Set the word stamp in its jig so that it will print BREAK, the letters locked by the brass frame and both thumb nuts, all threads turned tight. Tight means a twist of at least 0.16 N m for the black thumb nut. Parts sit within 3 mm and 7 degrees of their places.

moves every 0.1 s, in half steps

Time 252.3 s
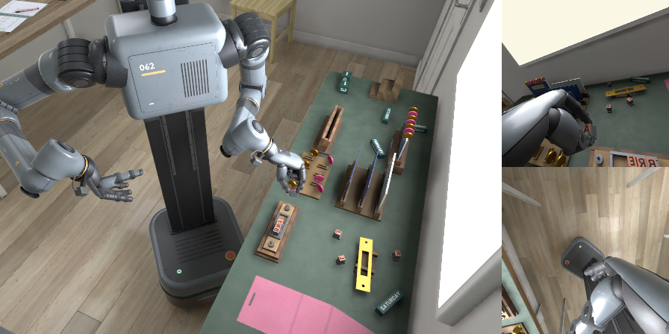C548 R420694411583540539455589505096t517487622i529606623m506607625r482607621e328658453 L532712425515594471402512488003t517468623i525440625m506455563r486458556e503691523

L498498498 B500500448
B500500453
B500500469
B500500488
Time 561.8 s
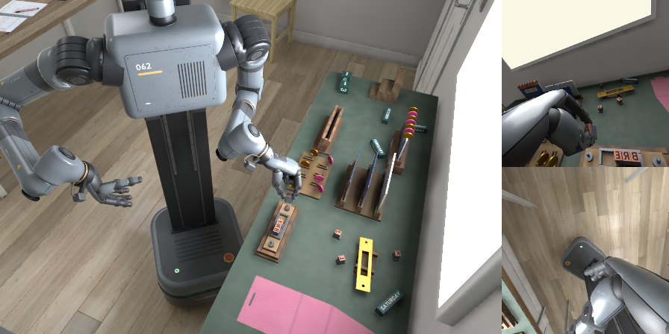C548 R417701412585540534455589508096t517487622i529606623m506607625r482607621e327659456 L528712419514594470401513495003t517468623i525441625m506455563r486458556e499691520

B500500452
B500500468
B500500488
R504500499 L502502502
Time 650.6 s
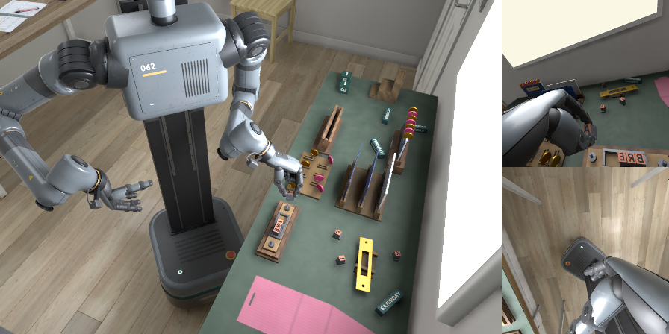C548 R425704409581540542455589504096t517487622i529606623m506607625r482607621e330660446 L530712422514594470401512491003t517468624i525441625m506455563r486458556e496693521

hold
hold
hold
L500500500
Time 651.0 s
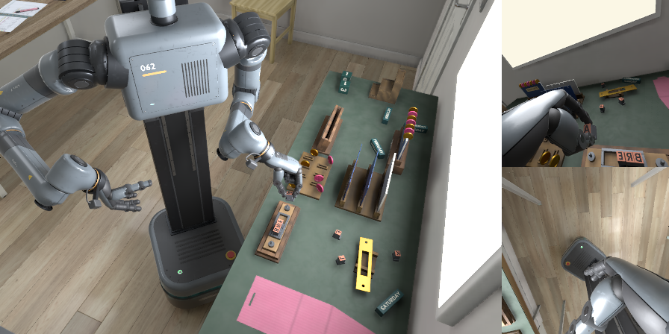C548 R425704409581540542455589504096t517487622i529606623m506607625r482607621e330660446 L530712422514594470401512491003t517468624i525441625m506455563r486458556e497693520

hold
hold
L507498511500496500500
L513496522502494500500
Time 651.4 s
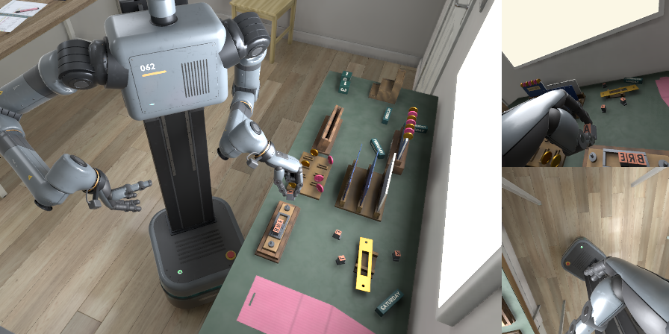C548 R425704409581540542455589504096t517487622i529606623m506607625r482607621e330660446 L531711423515594470401512489003t517468624i525441625m506455563r486458556e496693521

L516500525502492500500
L516504523500492498500
L509502514
hold
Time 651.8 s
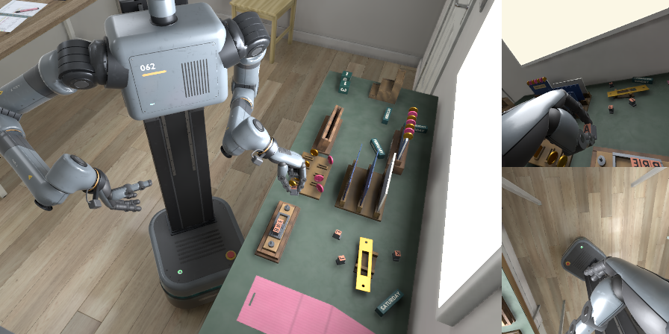C548 R425703409581540542455589504096t517487622i529606623m506607625r482607621e330660446 L533712427517594471402513485003t517468624i525441625m506455563r486458556e496691524

hold
hold
B500500494
B500500480
B500500461
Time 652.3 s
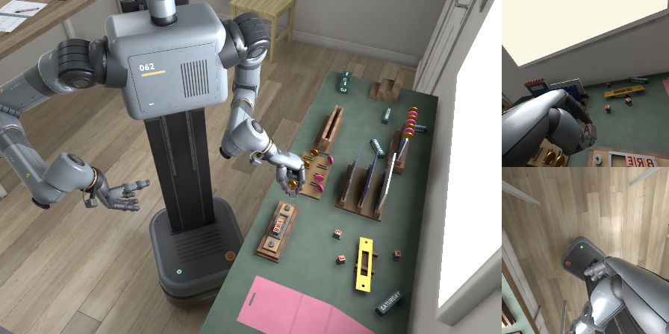C548 R422703410583540539455589505096t517487622i529606623m506607625r482607621e329660449 L532712424516594470401513489003t517468624i525441625m506455563r486458556e496691523

R498500500 B500500449
R496500501 L498500498 B500500449
B500500460
B500500478
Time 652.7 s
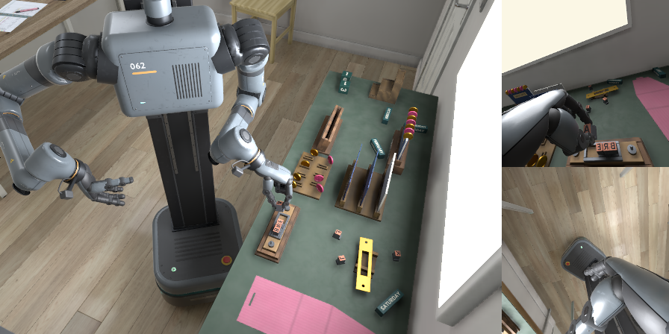C548 R411704413588540527456589512096t517487622i529606623m506607625r482607621e325660466 L522712412512594469401513503003t517468624i525441625m506455563r486458556e501691514

R504500499 L502500502
L504500501
hold
hold
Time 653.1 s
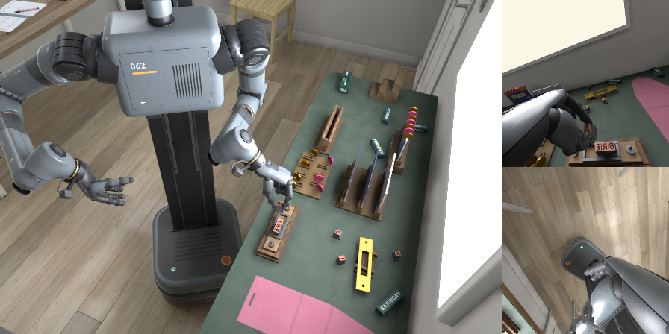C548 R412704413588540527456589512096t517487622i529606623m506607625r482607621e325660467 L522712412511594469401513503003t517468624i525441625m506455563r486458556e502691514

hold
hold
hold
L492498492500504502500
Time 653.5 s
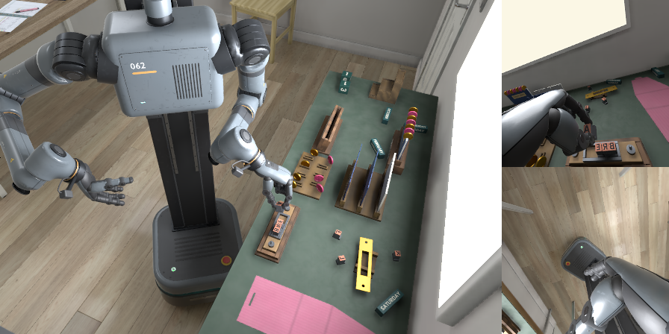C548 R412704413588540527456589512096t517487622i529606623m506607625r482607621e325660466 L522712412511594469401513503003t517468624i525441625m506455563r486458556e502691514

L484496483500506502500
L481500480500506500500
L481502480500506500500
L489502488500506500500
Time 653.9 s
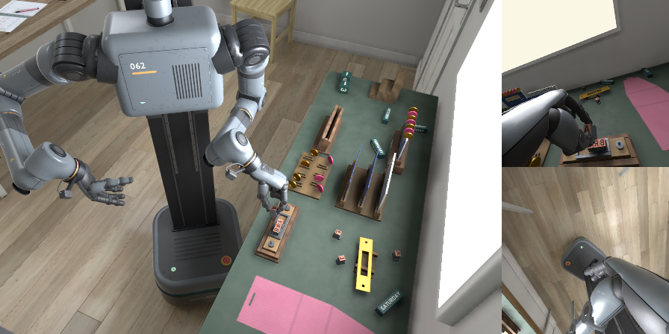C548 R412704413588540527456589512096t517487622i529606623m506607625r482607621e325660466 L518712407509594468401512508003t517468624i525441625m506455563r486458556e501693510

hold
L500500500
hold
L500500500 B500500502
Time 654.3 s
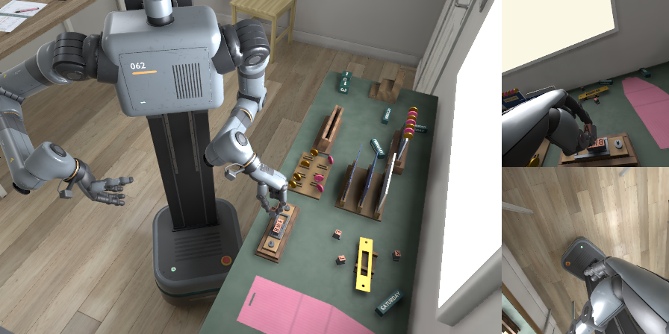C548 R412704413588540527456589512096t517487622i529606623m506607625r482607621e325660466 L518712407509594468401512509003t517468624i525441625m506455563r486458556e501693510

B500500511
B500500529
R502500500 L502500502 B500500546
B500500553
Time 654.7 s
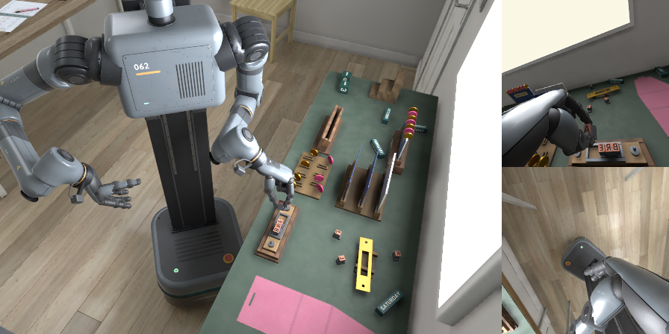C548 R419704411585540536455589507096t517487622i529606623m506607625r482607621e327660458 L525712415512594469401512499003t517468624i525441625m506455563r486458556e499693515

B500500547
B500500531
B500500512
hold
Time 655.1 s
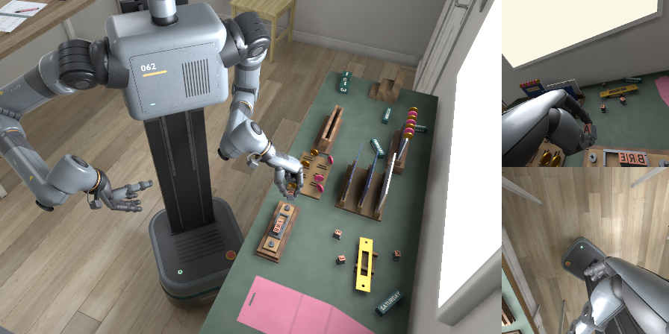C548 R425704409581540543455589504096t517487622i529606623m506607625r482607621e330660446 L531712423514594470401512491003t517468624i525441625m506455563r486458556e496693521

hold
L500500498
hold
L500500500
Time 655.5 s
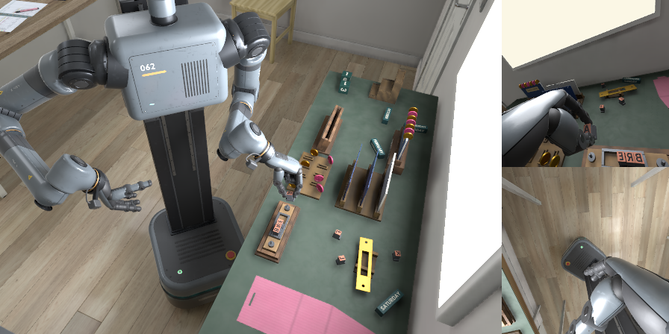C548 R425704409582540542455589504096t517487622i529606623m506607625r482607621e330660447 L530712422514594470401512491003t517468624i525441625m506455563r486458556e496693520

hold
hold
hold
L502500502
L507498511500496500500
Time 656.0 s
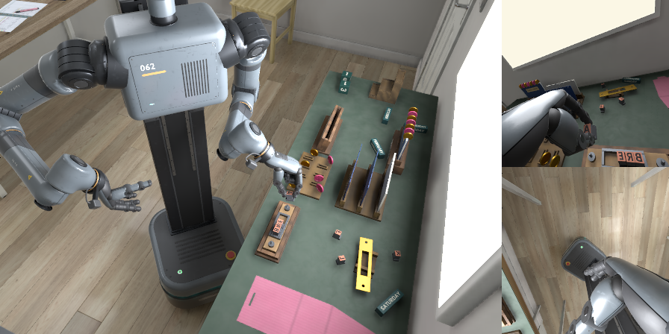C548 R425704409582540542455589504096t517487622i529606623m506607625r482607621e330660447 L530712422514594470401512491003t517468624i525441625m506455563r486458556e496693521

L513496520500494500500
L516500523500492500500
L516502523500492498500
L509502514
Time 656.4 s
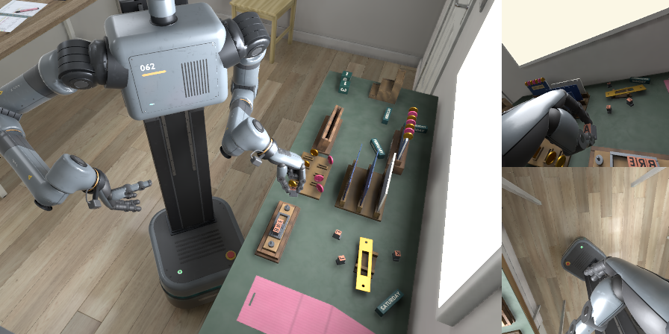C548 R425704409582540542455589504096t517487622i529606623m506607625r482607621e330660447 L533712427516594471402513486003t517468624i525441625m506455563r486458556e495691524

hold
L500500500
hold
B500500498
B500500488
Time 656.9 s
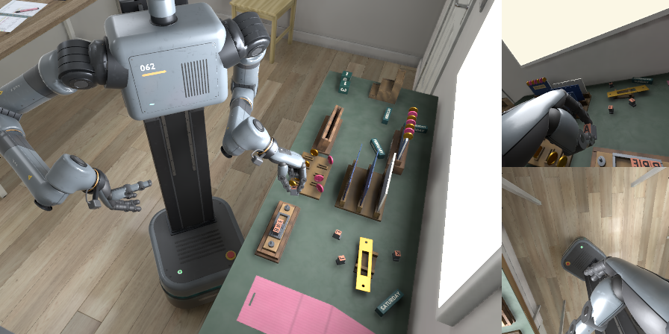C548 R425704409582540542455589504096t517487622i529606623m506607625r482607621e330660447 L533712427517594471402513486003t517468624i525441625m506455563r486458556e495691524

B500500471
R498500500 B500500455
L498500498 B500500448
B500500452
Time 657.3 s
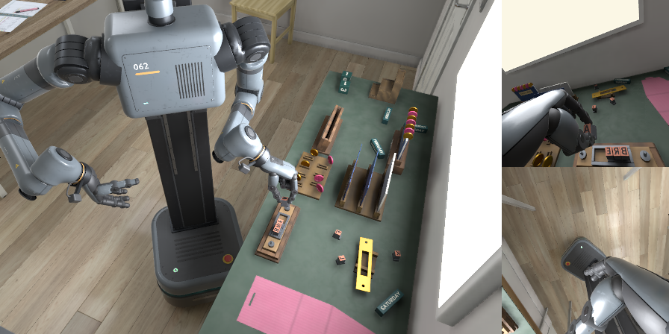C548 R414704412587540531456589510096t517487622i529606623m506607625r482607621e326660460 L525712415513594469401513499003t517468624i525441625m506455563r486458556e499691518

B500500467
B500500487
R504500499 L502500502
hold
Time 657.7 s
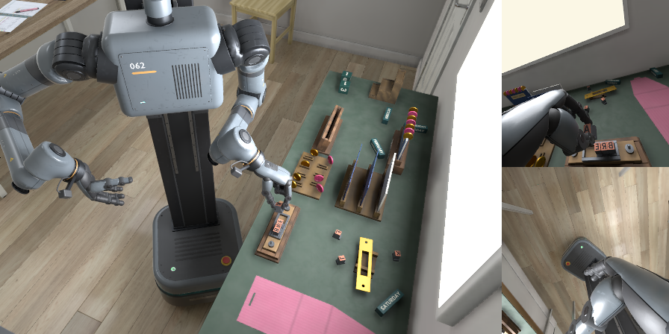C548 R412704413588540527456589512096t517487622i529606623m506607625r482607621e325660467 L522712412511594468401513503003t517468624i525441625m506455563r486458556e501691514

hold
hold
hold
hold
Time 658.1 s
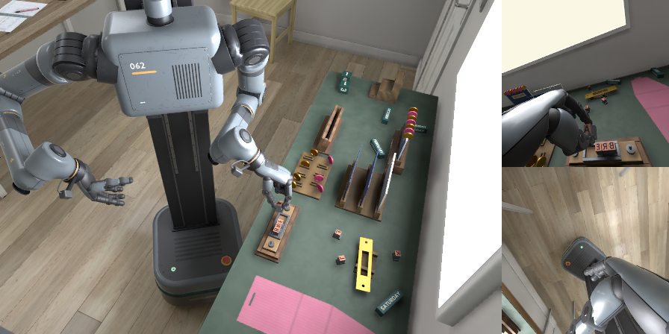C548 R412704413588540527456589512096t517487622i529606623m506607625r482607621e325660466 L522712412511594468401513503003t517468624i525441625m506455563r486458556e501691514

L502500500
hold
hold
L492498492500502500500
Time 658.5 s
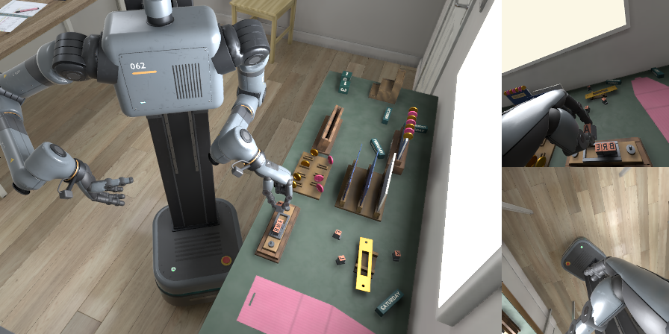C548 R412704413588540527456589512096t517487622i529606623m506607625r482607621e325660466 L522712412511594468401513503003t517468624i525441625m506455563r486458556e501691514

L484496483502506502500
L481498480500508502500
L481504482498506500500
L489504488498504500500
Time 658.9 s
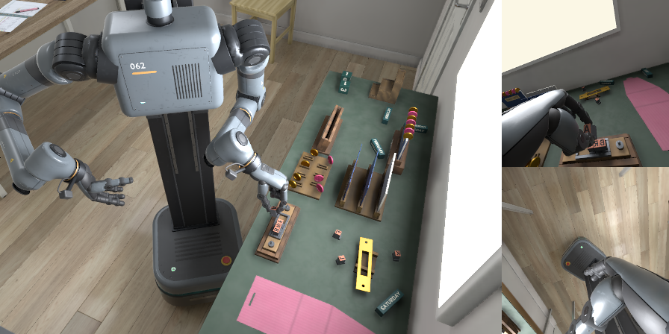C548 R412704413588540527456589512096t517487622i529606623m506607625r482607621e325660467 L518712408509594468401513508003t517468624i525441625m506455563r486458556e501693511

hold
L500498500
hold
hold
hold
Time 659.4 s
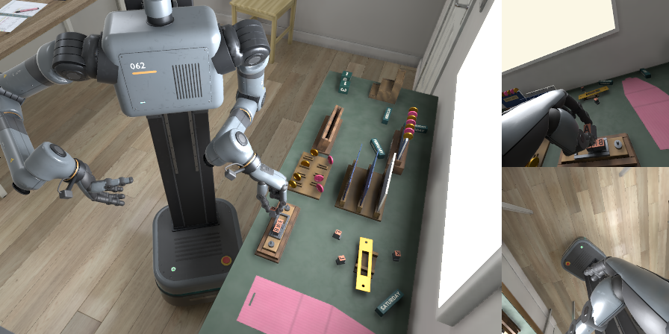C548 R412704413588540527456589512096t517487622i529606623m506607625r482607621e325660467 L518712407509594468401512508003t517468624i525441625m506455563r486458556e501693511

B500500506
B500500520
B500500538
L502502502 B500500551
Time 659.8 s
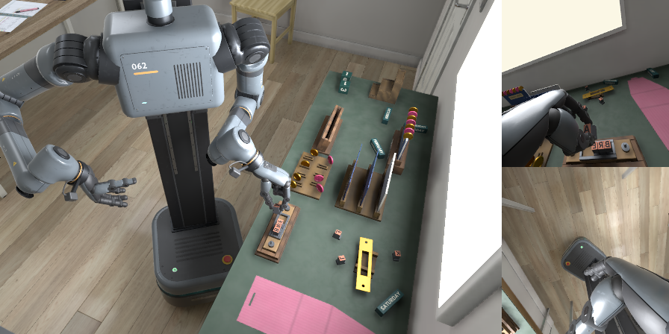C548 R416704412586540532456589509096t517487622i529606623m506607625r482607621e326660460 L522712412511594468401512503003t517468624i525441625m506455563r486458556e499693514

R504500499 B500500552
B500500541
B500500521
R496500501
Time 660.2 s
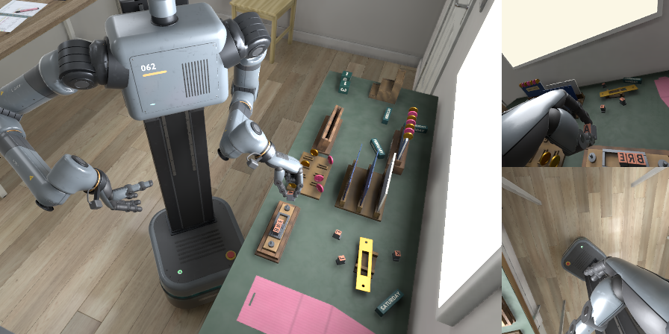C548 R426704409581540543455589504096t517487622i529606623m506607625r482607621e330660446 L531712423514594470401512490003t517468624i525441625m506455563r486458556e495693521

L498498498
hold
hold
hold
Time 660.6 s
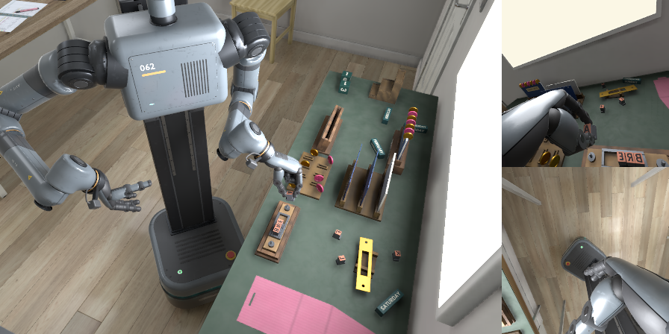C548 R425704409582540542455589504096t517487622i529606623m506607625r482607621e330660447 L530712422514594470401512491003t517468624i525441625m506455563r486458556e495693521

L500500500
hold
hold
hold
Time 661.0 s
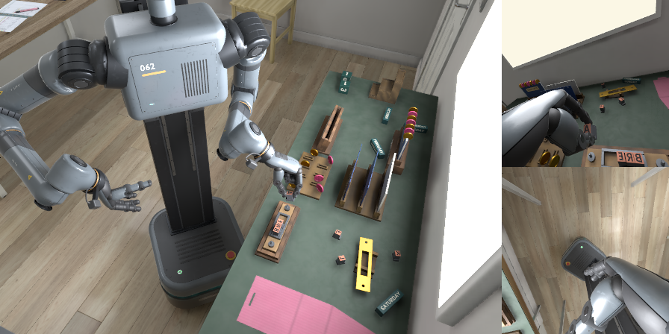C548 R425704409582540542455589504096t517487622i529606623m506607625r482607621e330660447 L530712422514594470401512491003t517468624i525441625m506455563r486458556e495693521

L502500502
L507498511502496500500
L513496520502494500500
L516500523500492500500
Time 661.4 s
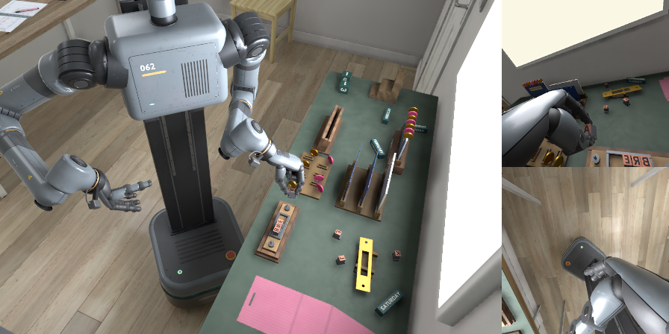C548 R425704409582540542455589504096t517487622i529606623m506607625r482607621e330660447 L532711425515594471402512488003t517468624i525441625m506455563r486458556e495692522

L516504523500492500500
L510502516
hold
hold
hold
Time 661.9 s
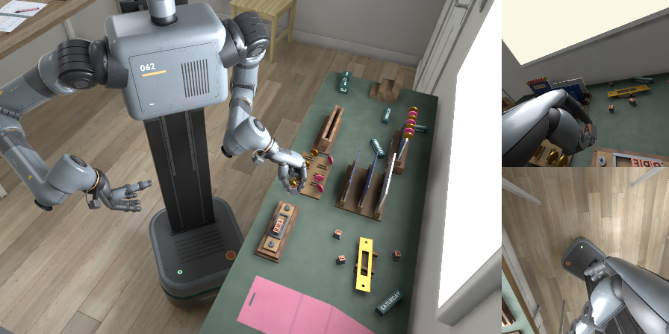C548 R425704409582540542455589504096t517487622i529606623m506607625r482607621e330660447 L534712427516594471402512485003t517468624i525441625m506455563r486458556e494691524

hold
B500500498
B500500488
B500500471
R498500500 L498500498 B500500454
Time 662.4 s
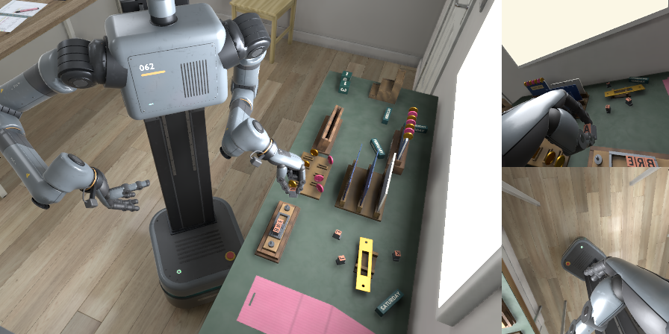C548 R422704410583540539455589505096t517487622i529606623m506607625r482607621e329660451 L532712424515594471401512489003t517468624i525441625m506455563r486458556e496691522

B500500448
B500500453
B500500469
B500500488
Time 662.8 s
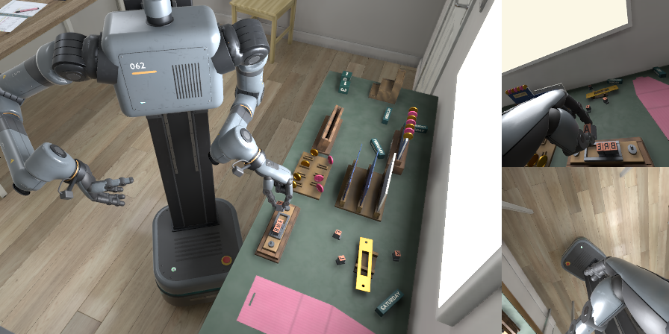C548 R411704413588540527456589512096t517487622i529606623m506607625r482607621e325660467 L522712412511594469401513503003t517468624i525441625m506455563r486458556e500691514

R504500499 L504500501
hold
hold
hold
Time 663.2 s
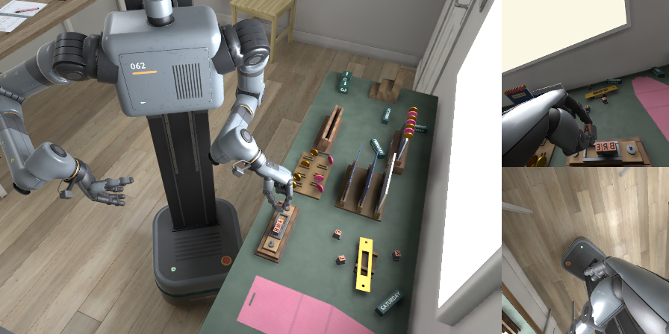C548 R412704413588540527456589512096t517487622i529606623m506607625r482607621e325660466 L522712412511594469401512502003t517468624i525441625m506455563r486458556e500691514

hold
hold
L500500498
L492498492500504500500
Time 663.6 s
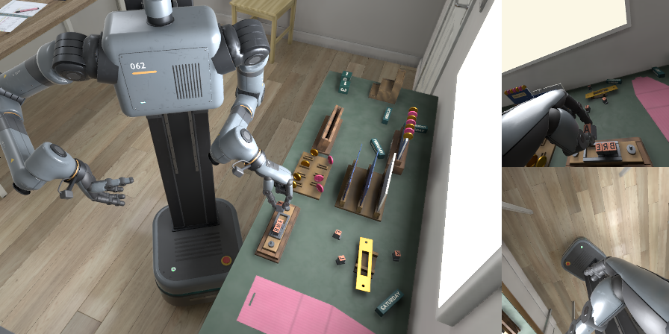C548 R412704413588540527456589512096t517487622i529606623m506607625r482607621e325660466 L522712412511594469401512503003t517468624i525441625m506455563r486458556e500691514

L484496483500506500500e514508482
L481498478500506500500e517510478
L483502479500506500500e509508484
L489504488
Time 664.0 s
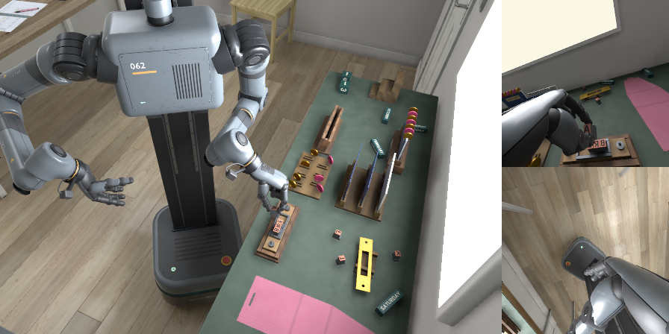C548 R412704413588540527456589512096t517487622i529606623m506607625r482607621e325660466 L518712408510594468401513507003t517468624i525441625m506455563r486458556e502693510

L495502497500502500500
hold
hold
B500500502
B500500512
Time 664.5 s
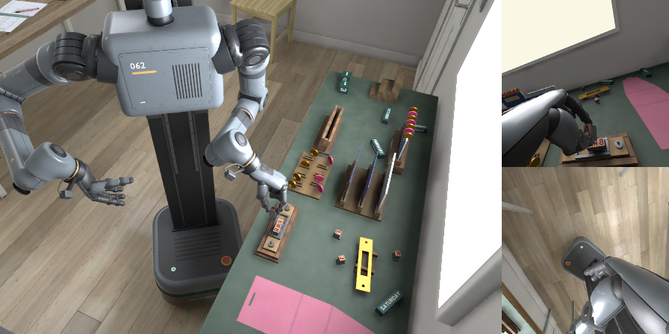C548 R412704413588540527456589512096t517487622i529606623m506607625r482607621e325660466 L518712408510594468401513508003t517468624i525441625m506455563r486458556e502693510

B500500529
R502500500 L502500502 B500500546
B500500552
B500500547
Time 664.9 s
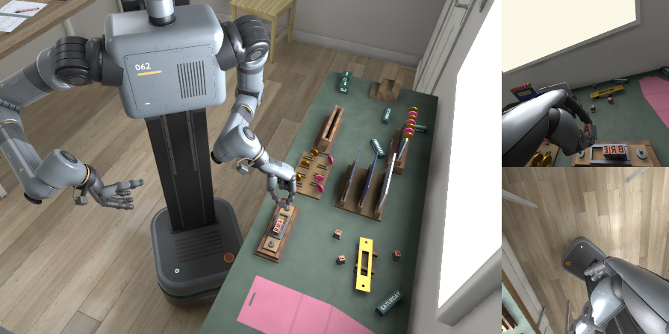C548 R421704410584540537455589506096t517487622i529606623m506607625r482607621e328660453 L527712417513594470401513496003t517468624i525441625m506455563r486458556e499693517

B500500531
L498498500 B500500512
R496500501 L496498499
hold
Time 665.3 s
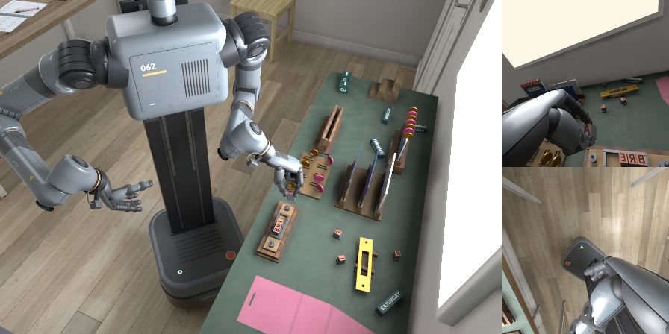C548 R425704409581540542455589504096t517487622i529606623m506607625r482607621e330660446 L530712423515594470401513490003t517468624i525441625m506455563r486458556e497693521

hold
L502500500
hold
hold
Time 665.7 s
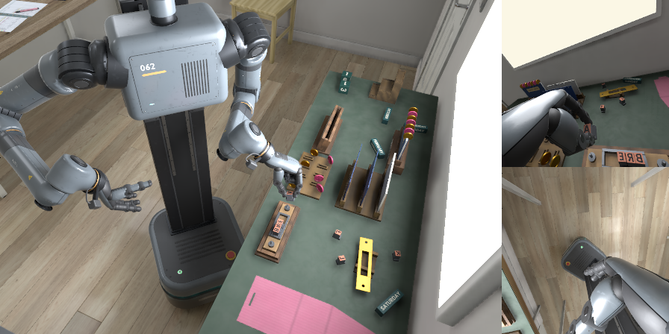C548 R425704409582540542455589504096t517487622i529606623m506607625r482607621e330660447 L530712422515594470401513491003t517468624i525441625m506455563r486458556e497693520

L500500502
L507498511500496500500
L513496520500494502500
L516500523500494500500
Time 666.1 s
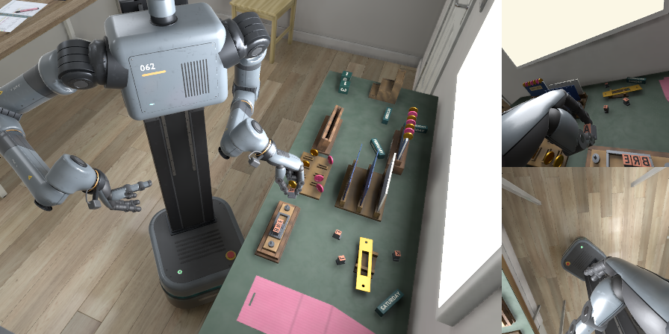C548 R425704409582540542455589504096t517487622i529606623m506607625r482607621e330660447 L532711425515594471401512488003t517468624i525441625m506455563r486458556e497692522

L516504523500492498500
L509502514
hold
hold
L500500500
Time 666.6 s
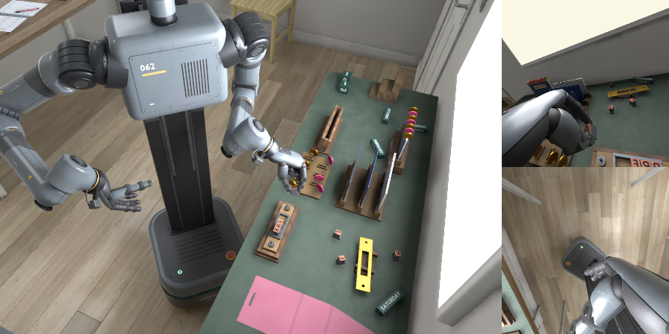C548 R425704409582540542455589504096t517487622i529606623m506607625r482607621e330660447 L534712427517594471402513485003t517468624i525441625m506455563r486458556e496691524

B500500498
B500500488
B500500471
R498500500 B500500454
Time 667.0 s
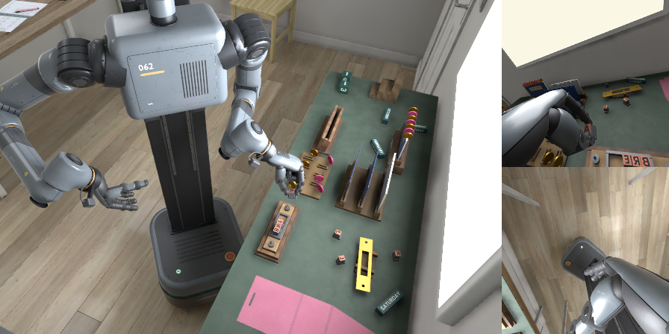C548 R421704410584540537455589506096t517487622i529606623m506607625r482607621e329660451 L531712422515594470401513490003t517468624i525441625m506455563r486458556e497691522

L498498498 B500500447
B500500453
B500500468
hold
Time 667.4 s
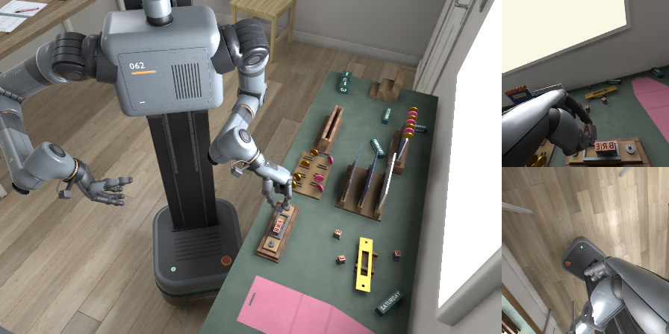C548 R411704414588540527456589512096t517487622i529606623m506607625r482607621e325660467 L521712411511594469401513503003t517468624i525441625m506455563r486458556e502691514

R504500499 L502502502
hold
hold
L500498500
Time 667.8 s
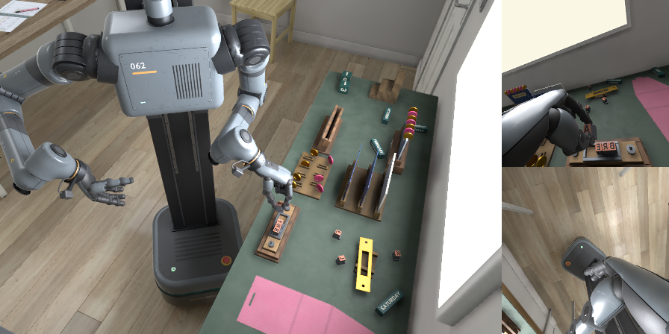C548 R412704413588540527456589512096t517487622i529606623m506607625r482607621e325660466 L522712412511594469401513502003t517468624i525441625m506455563r486458556e502691514

hold
hold
L500500498
L492498492500504500500
L484496483500506502500
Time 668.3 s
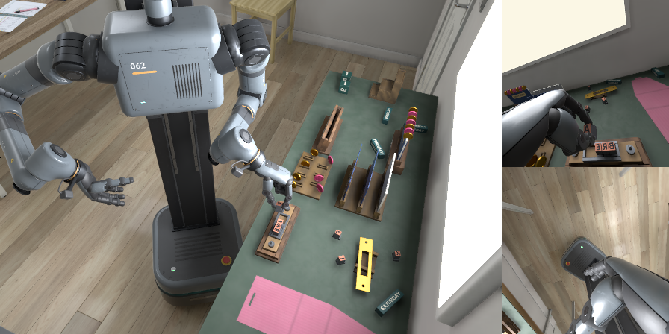C548 R412704413588540527456589512096t517487622i529606623m506607625r482607621e325660466 L521711411511594469401513503003t517468624i525441625m506455563r486458556e502691513

L481500480500508502500
L481504480500508500500
L489502488
L497500497
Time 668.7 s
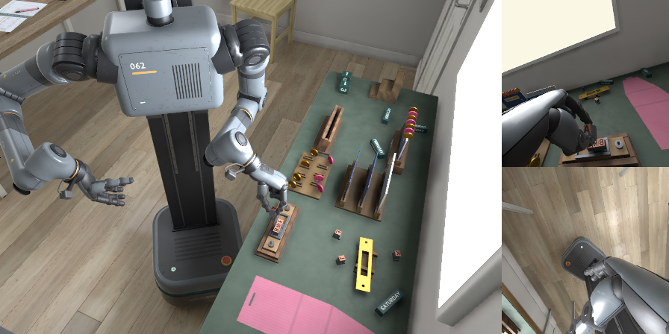C548 R412704413588540527456589512096t517487622i529606623m506607625r482607621e325660466 L518712407509594468401512508003t517468624i525441625m506455563r486458556e502693510

hold
hold
B500500505
B500500520
L502500502 B500500539
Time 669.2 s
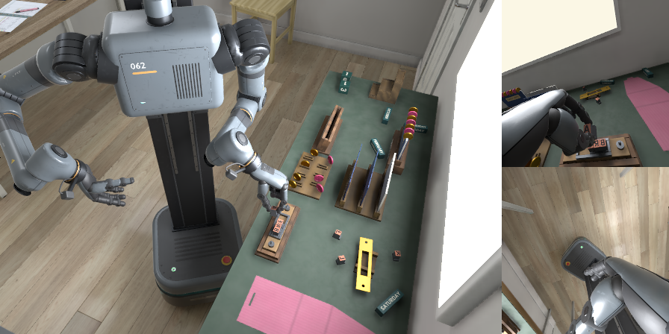C548 R413704413587540529456589511096t517487622i529606623m506607625r482607621e325660464 L519712409510594468401512506003t517468624i525441625m506455563r486458556e501693511

B500500551
R504500499 B500500551
B500500540
B500500522
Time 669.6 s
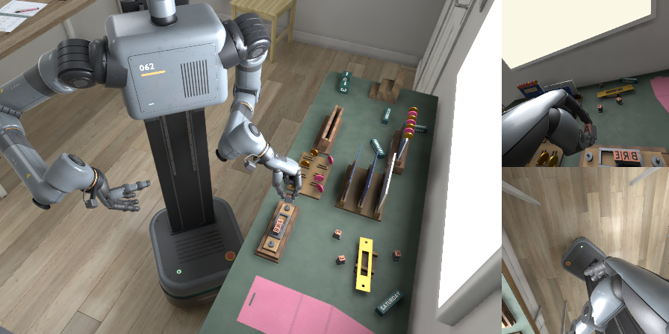C548 R425704409582540541455589504096t517487622i529606623m506607625r482607621e330660447 L530712421514594470401512491003t517468624i525441625m506455563r486458556e497693520

hold
R496500501 L496500499
L498500498
hold
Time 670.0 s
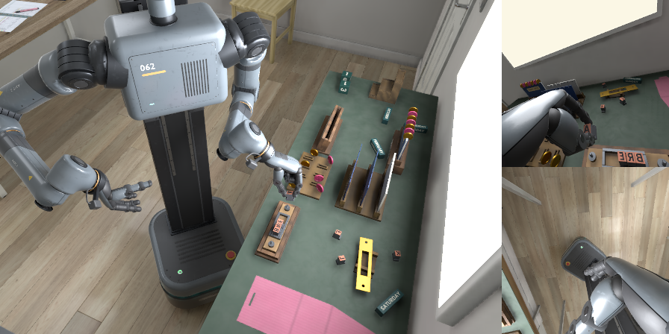C548 R425704409582540542455589504096t517487622i529606623m506607625r482607621e330660446 L530712422515594470401512490003t517468624i525441625m506455563r486458556e496693520

hold
hold
hold
L507498511500496500500
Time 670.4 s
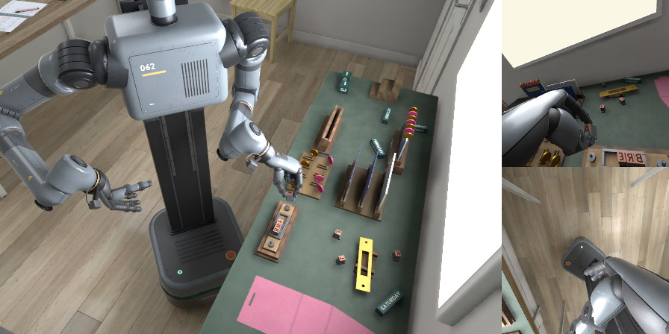C548 R425704409582540542455589504096t517487622i529606623m506607625r482607621e330660447 L530712422515594470401512490003t517468624i525441625m506455563r486458556e496693520

L513496520500494500500t503484495i499515494
L516500525500494500500
L516504523500492500500
L509502514
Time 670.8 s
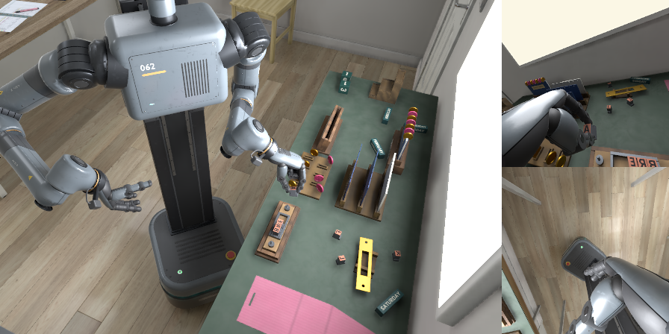C548 R425704409582540542455589504096t517487622i529606623m506607625r482607621e330660447 L533712427516594471402512485003t516468624i525441625m506455563r486458556e495691524

hold
hold
hold
B500500498
